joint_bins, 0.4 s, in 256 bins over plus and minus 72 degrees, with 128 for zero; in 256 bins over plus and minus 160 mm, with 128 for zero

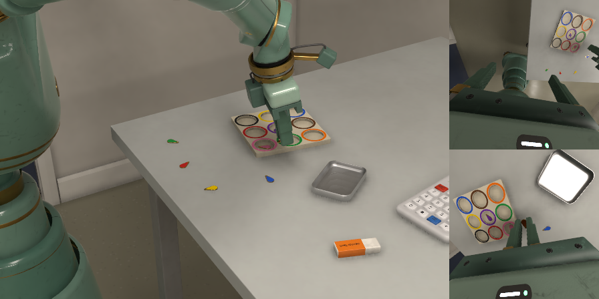R joints -59 132 39 109 101 -53 76, 487 -282 53, 19 6 -98, -8 -99 -8, 11. L joints 123 12 -99 99 -97 101 -128, 412 -2 257, 0 0 -100, 0 -100 0, 110. Torso joints 326. Camera 91 -1241 654, 25 82 -52, 95 -31 -3

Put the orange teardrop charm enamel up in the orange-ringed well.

115 144 137 107 125 138 94 22 128 128 128 128 128 128 128 255 128
